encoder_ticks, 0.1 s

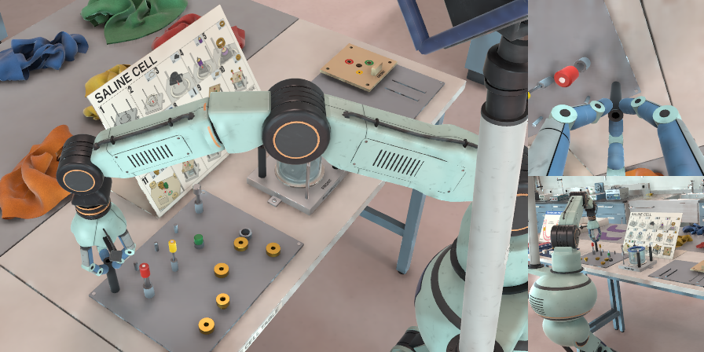R joints -37 56 47 -5 70 2, 531 404 89, 1 0 -100, 81 59 0, 12, tips 0 -13 146, 11 6 146, -13 7 146. Torso joints 269. Base. Camera -181 870 1100, 43 -57 -70, -80 -60 -1
1631,2690,2583,1986,2842,2075,12,0,-13,146,11,6,146,-13,7,146,269,0,0,2048

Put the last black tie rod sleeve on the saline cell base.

1631,2686,2581,1986,2848,2075,0,0,-5,142,1,1,141,-1,1,140,269,0,0,2048
